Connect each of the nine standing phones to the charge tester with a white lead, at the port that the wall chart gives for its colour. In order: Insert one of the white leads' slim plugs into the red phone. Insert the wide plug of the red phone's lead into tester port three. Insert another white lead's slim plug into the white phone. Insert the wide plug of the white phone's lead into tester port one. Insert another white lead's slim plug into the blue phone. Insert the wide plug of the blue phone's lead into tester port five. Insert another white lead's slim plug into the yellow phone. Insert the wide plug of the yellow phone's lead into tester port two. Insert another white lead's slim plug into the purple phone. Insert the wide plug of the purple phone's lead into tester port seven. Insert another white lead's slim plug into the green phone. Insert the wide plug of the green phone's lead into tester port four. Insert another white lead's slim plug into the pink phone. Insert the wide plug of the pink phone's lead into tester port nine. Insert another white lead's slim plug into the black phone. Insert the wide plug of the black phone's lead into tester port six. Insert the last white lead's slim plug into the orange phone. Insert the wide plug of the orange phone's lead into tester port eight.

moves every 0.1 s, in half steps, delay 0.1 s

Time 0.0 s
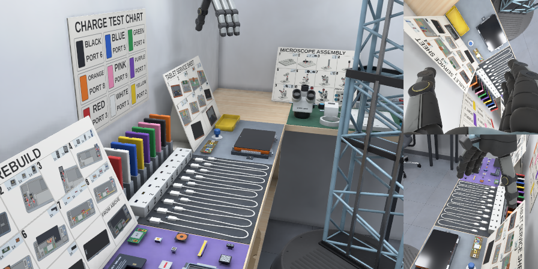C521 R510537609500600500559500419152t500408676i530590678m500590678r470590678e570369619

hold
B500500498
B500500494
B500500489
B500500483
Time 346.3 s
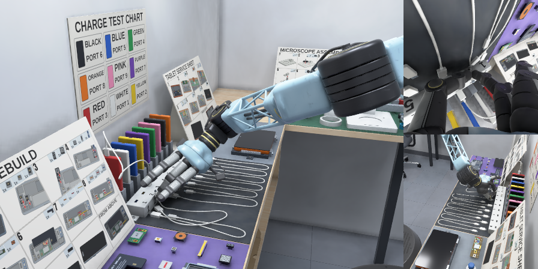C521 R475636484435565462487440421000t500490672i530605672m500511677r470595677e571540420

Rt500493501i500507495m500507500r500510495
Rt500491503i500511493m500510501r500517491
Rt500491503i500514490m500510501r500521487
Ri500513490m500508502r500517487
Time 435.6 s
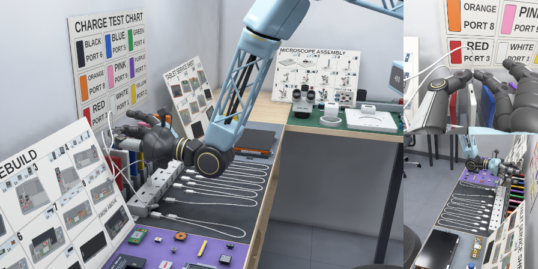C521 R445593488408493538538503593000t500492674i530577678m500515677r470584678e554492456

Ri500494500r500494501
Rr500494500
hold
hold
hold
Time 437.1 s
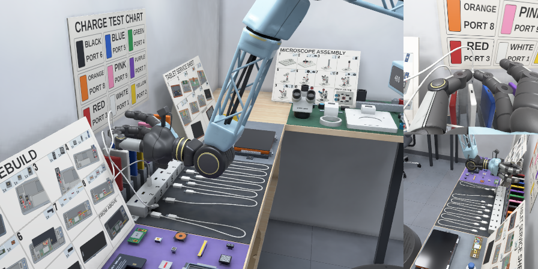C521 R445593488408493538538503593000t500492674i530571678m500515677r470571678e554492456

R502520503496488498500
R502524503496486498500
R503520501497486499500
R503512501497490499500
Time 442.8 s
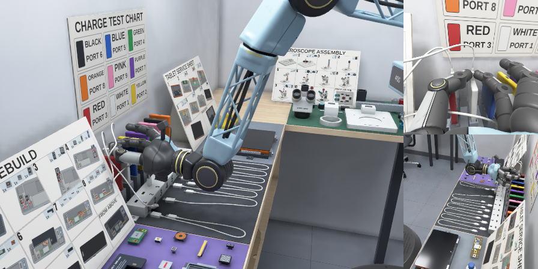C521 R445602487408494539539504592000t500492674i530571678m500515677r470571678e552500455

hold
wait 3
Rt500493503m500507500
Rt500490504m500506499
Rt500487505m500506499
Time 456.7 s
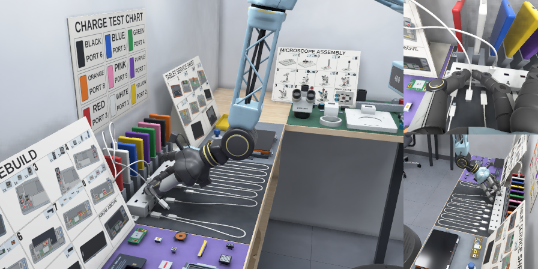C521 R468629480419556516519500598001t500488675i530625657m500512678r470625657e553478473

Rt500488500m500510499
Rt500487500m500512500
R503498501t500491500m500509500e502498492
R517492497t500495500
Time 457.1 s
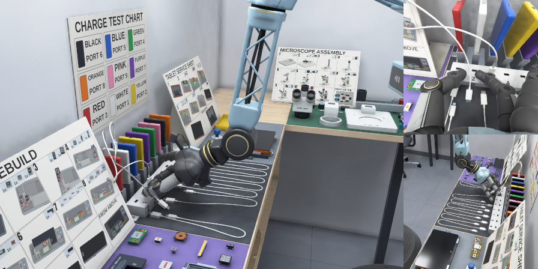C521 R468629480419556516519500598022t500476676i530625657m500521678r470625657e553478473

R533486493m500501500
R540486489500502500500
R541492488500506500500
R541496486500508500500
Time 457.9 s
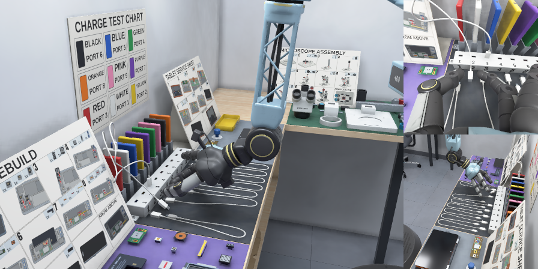C521 R484625476420556521526500597027t500473676i530625657m500524678r470625657e557473467

hold
hold
hold
hold
R491508505497500486500t500503500m500497500e504486511
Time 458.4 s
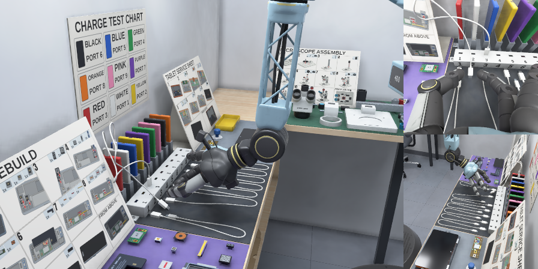C521 R486625475420556523528500596027t500473676i530625657m500524678r470625657e558473465

R482516508492500470500t500505499i500499501m500493498r500499501e506472527
R475514509491500464500t500502500i500500499m500499500r500500499
R477512508490500462500t500503499i500499500m500497499
R481512506488500463500t500508498i500498502m500490497r500497502
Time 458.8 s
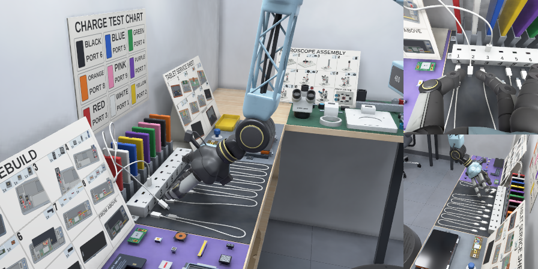C521 R483628477431569520528499596020t500476676i530624658m500520677r470624657e559469469

R480512509488500463500t500502500i500503498m500498500r500502498
R480512509491500464500t500499501i500503497m500503502r500503497
R481512506491500468500i500504496r500503497
R480512502490500471500i500504497m500504501r500503497
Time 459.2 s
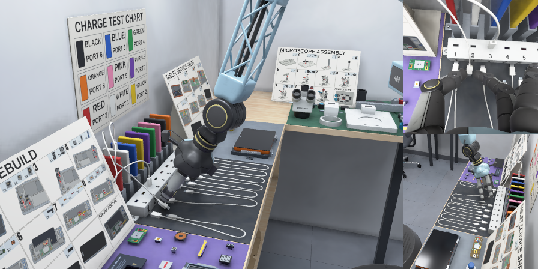C521 R479632478452586515528499596014t500480675i530622660m500517677r470619662e560467467

R480510505492500470500r500503497
R484510504494500473500
R490514503497500483500i500501499e493534483
R494516506e489516509
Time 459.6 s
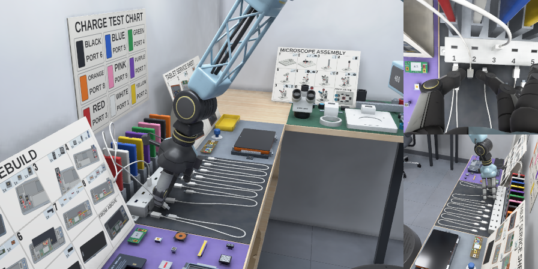C521 R475635478471595509528500596020t500477676i530624657m500521678r470616664e562476451

R495512503e492508509
R499508498e496504505
R501506502e498504501
hold
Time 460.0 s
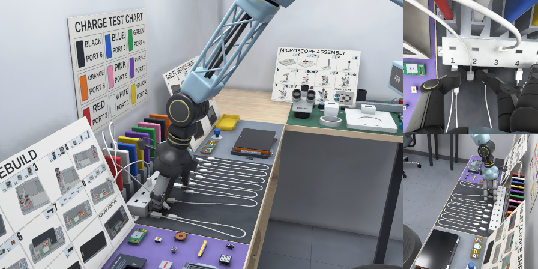C521 R474637479473596509528499596020t500477676i530624657m500521678r470616665e560479453

Rr500506495
hold
hold
R499498498t500503500m500498500r500507493
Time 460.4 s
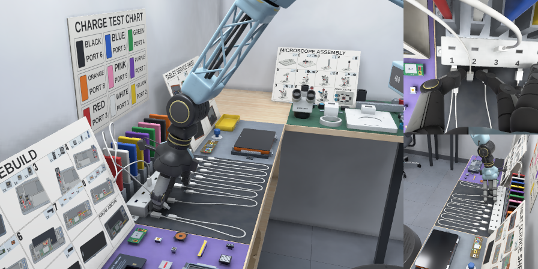C521 R474638479473596508528499596020t500477676i530624657m500521678r470617663e560479453

R497496495t500505500m500495500
Rt500505500
Rt500505500m500495500
Rt500503498m500495498
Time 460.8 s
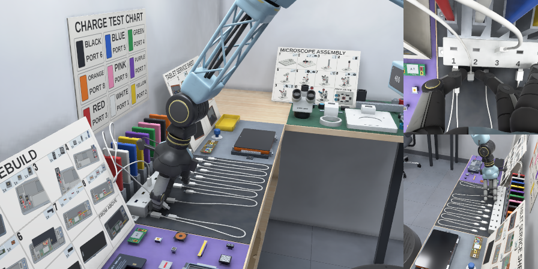C521 R474637478473596508528499596014t500480676i530624657m500518678r470619662e560480452

Rt500511495i500495504m500483493r500502498
Rt500518492i500493506m500473487r500499501
Rt500520491i500493506m500470485r500495504
Ri500492506m500470485r500494504
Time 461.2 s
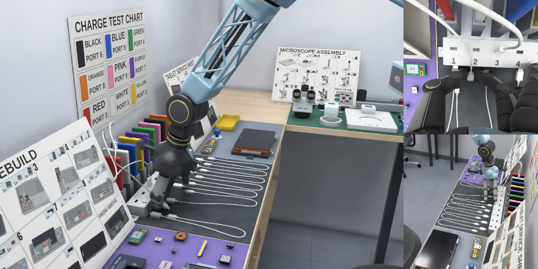C521 R474637478473596508528499596010t500482675i530621660m500516678r470617663e560480452

R500498500i500492506r500493505
Ri500492506r500494504
Ri500492505r500492505
R500496500i500492505
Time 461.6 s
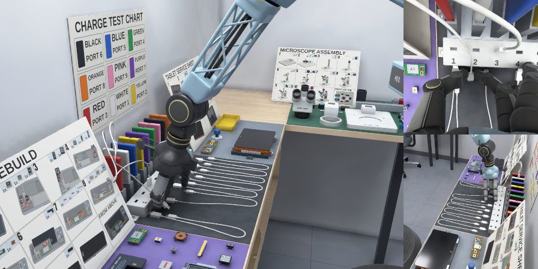C521 R474637478473596509528499596010t500483675i530613666m500516678r470610668e560479452

R502490499i500492505r500494503
R503480498i500492505r500495503
R506472499i500492505r500495502
R506480499i500494503r500495502
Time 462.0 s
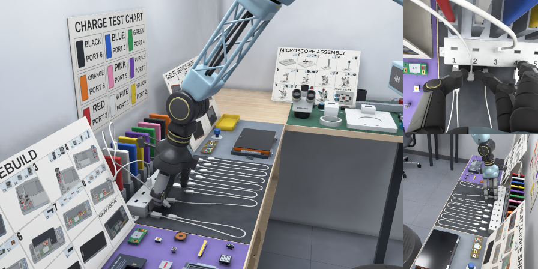C521 R474635478473596509528499596010t500483675i530605671m500516678r470603673e561478451

R502492499
Ri500497501r500496502
R500500500i500497501
Ri500496502r500497501
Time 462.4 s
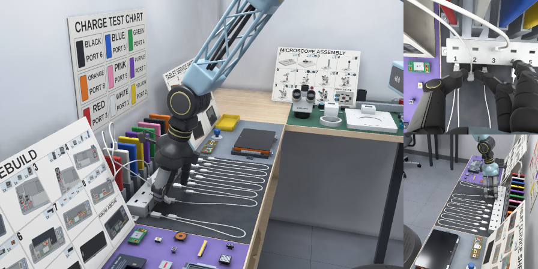C521 R475632478473596508528499596010t500483675i530599675m500516678r470597675e562475451

hold
hold
R508464493503504514500t500522490m500465481
R513430483508510526500t500523489m500464480
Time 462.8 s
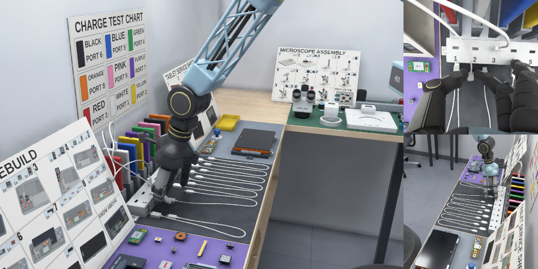C521 R475632478473596508528499596010t500483675i530595676m500516678r470594676e562475451

R514426476509516527500
R505448472511520524500
R494466473510520522500
R485474474512520525500
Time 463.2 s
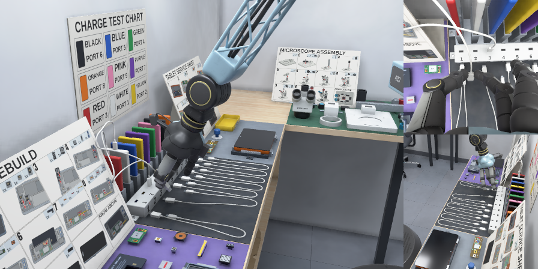C521 R477619474458589517538500593009t500483675i530595677m500516677r470594676e573466441

R475484484514518529500
R467494486518510531500
R465500495519504533500e534582419
R467502503520500535500e519574444
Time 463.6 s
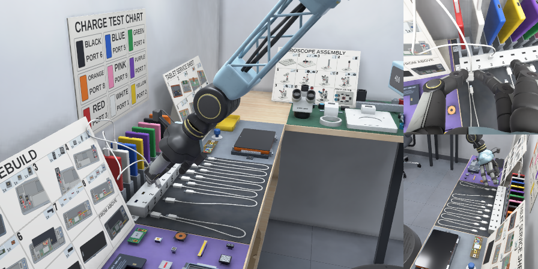C521 R472615470444577530548500588009t500483675i530595677m500516677r470594676e583477421

R467504503519494538500e503560469
R472506507518490536500
R474506508517488534500
R474506508517488534500
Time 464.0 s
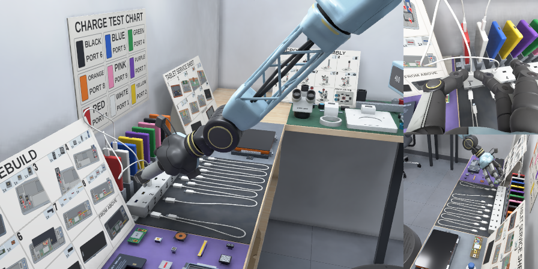C521 R465615471427557537545501589009t500483675i530595677m500516677r470594676e585489413

R480506505512488530500
R490504503505492518500
hold
hold
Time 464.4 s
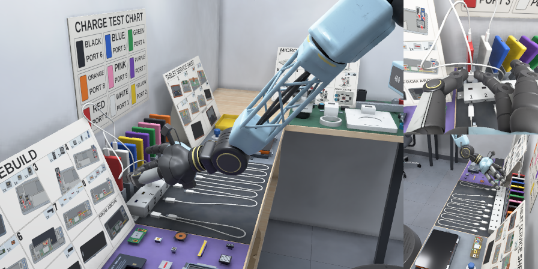C521 R460615472415539535539501592009t500483675i530595677m500516677r470594676e582499412

hold
hold
hold
R499500503
hold
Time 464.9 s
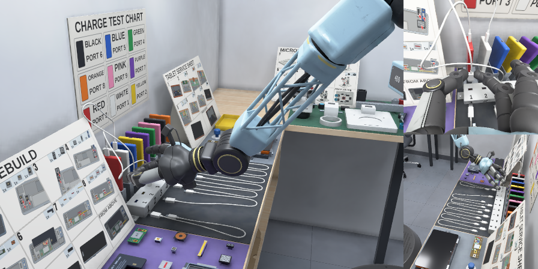C521 R460615472415538535538501592009t500483675i530595677m500516677r470594676e582499412

hold
hold
Ri500512493m500463479r500511495
Ri500515492r500515492
Ri500515492r500515492
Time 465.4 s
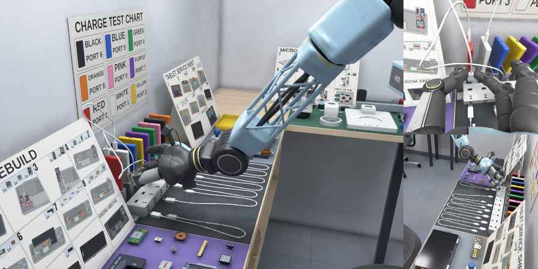C521 R460616472415538535538501592009t500483675i530596676m500516677r470596675e582499412

Ri500514491r500514491
Ri500514490r500514490
Ri500512491r500513490
Ri500510491r500511491
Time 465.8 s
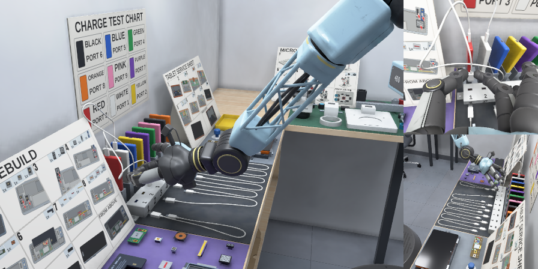C521 R460616472415538535538501592009t500483675i530616664m500516677r470615665e582499412

hold
hold
hold
hold
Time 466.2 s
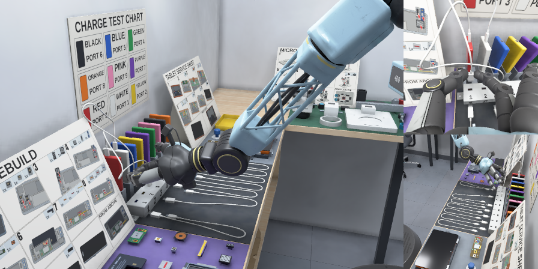C521 R460616472415538535538501592009t500483675i530621661m500516677r470626656e582499412

hold
R502500499
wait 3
R498512501503500501500
R500526500504500500500e501534490
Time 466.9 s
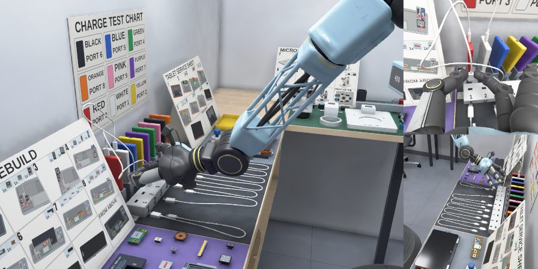C521 R460616472415538535538501592009t500483675i530621661m500516677r470626656e582499412

R499532498503500498500e504540486
R500530500503500498500e501536490
R500530500
R500530500503500498500
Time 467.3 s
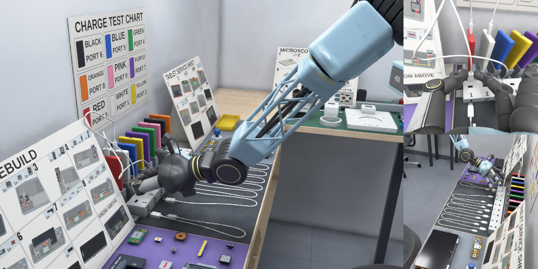C521 R460621472415538536538498592009t500483675i530621661m500516677r470626656e582506410

R500518500
hold
hold
hold
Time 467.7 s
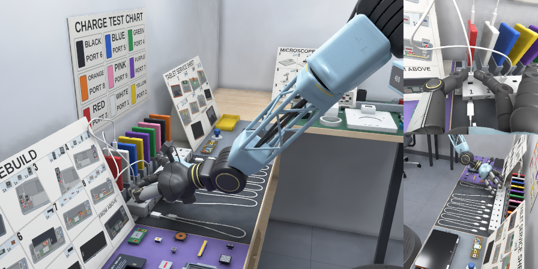C521 R460626472415538537538496592009t500483675i530621661m500516677r470626656e582510409

hold
R501500502
R501502502
R501508502498500501500
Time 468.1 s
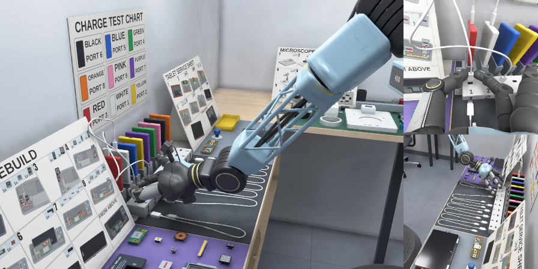C521 R460626472415538537538496592009t500483675i530621661m500516677r470626656e582510410

R500508500
R500504500
hold
hold
hold
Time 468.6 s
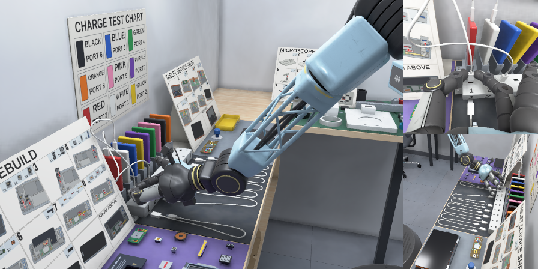C521 R460627472415538536538497592009t500483675i530621661m500516677r470626656e582511410

hold
R503500501
R504502500
R503504501
R498504501
R497504502
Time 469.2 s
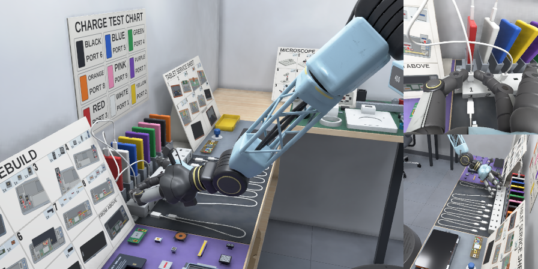C521 R461628472415538536538497592009t500483675i530621661m500516677r470626656e582511410

R497504502
R499504503
hold
hold
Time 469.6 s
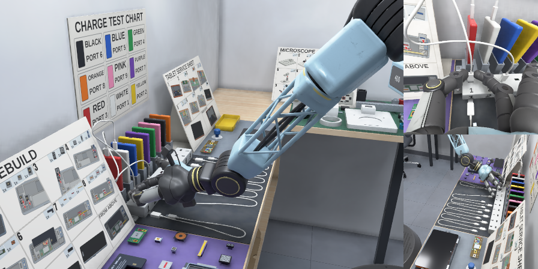C521 R460628472415538536538497592009t500483675i530621661m500516677r470626656e581512410

hold
R500504500
hold
R501506502
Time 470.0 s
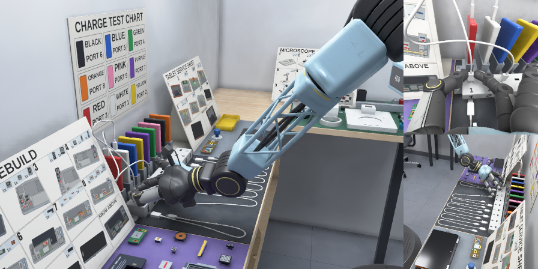C521 R460628472415538536538497592009t500483675i530621661m500516677r470626656e581512410

R501508502
hold
hold
hold
hold
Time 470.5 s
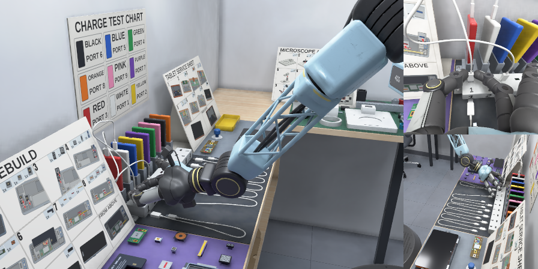C521 R460629472415538536538497592009t500483675i530621661m500516677r470626656e581512410

hold
R500510500
R500514500
R503516501
R503518501
R501516502
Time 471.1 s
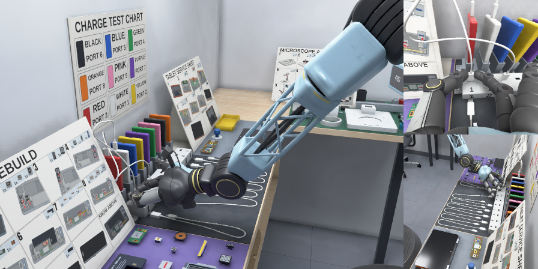C521 R460629472415537536538497592009t500484675i530621661m500516677r470626656e581513410

R501516502
hold
R500510500
hold
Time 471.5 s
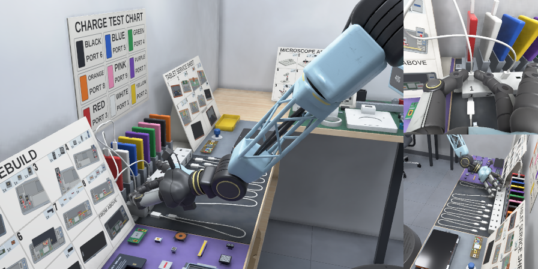C521 R460630472415537536538497592009t500484675i530621661m500516677r470626656e581514410

hold
R500504500
R500498500e504502495
Re506502494
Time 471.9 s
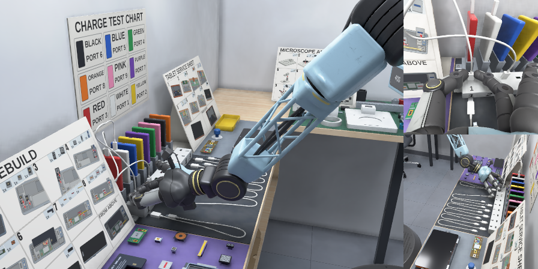C521 R460630472415538536538497592009t500484675i530621661m500516677r470626656e581514410

hold
hold
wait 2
Rt500492502m500506500
Rt500488503m500507500
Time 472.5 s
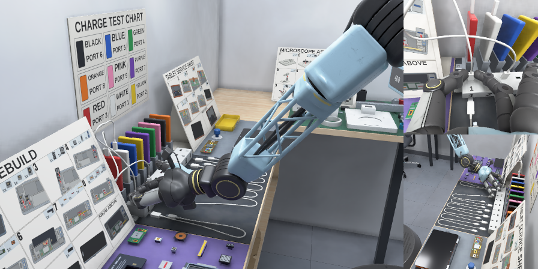C521 R460630472415538536538497592009t500484675i530621661m500516677r470626656e581514410

Rt500484503m500506499
Rt500490502m500507499
Rt500501499m500501500
Rt500507499m500499501
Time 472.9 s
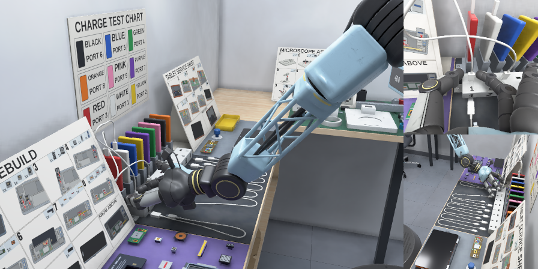C521 R460630472415538536538497592028t500471678i530621661m500522677r470626656e581514410

Rt500508498m500497501
hold
hold
hold
